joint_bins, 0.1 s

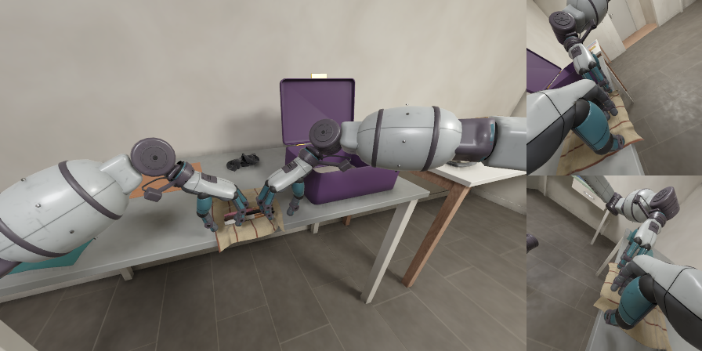R joints -34 121 69 104 131 -56 -59, 703 -201 850, 2 7 -100, 2 100 7, 44, tips 21 26 153, 30 90 154, 6 91 154. L joints 107 35 -61 105 93 -70 -24, 702 -38 850, 2 -10 -100, -5 99 -10, 46, tips 21 -25 153, 30 -91 155, 6 -91 154. Torso joints 241. Base. Head -16 28. Camera 278 -25 1215, 85 -24 -47, -28 -96 0

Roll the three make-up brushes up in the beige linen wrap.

129 122 127 135 125 138 134 128 128 127 128 128 129 128 128 129 128 125 133 130 136 120 136 139 128 128 129 128 128 127 128 128 127 128 128 128 128 128 128 128
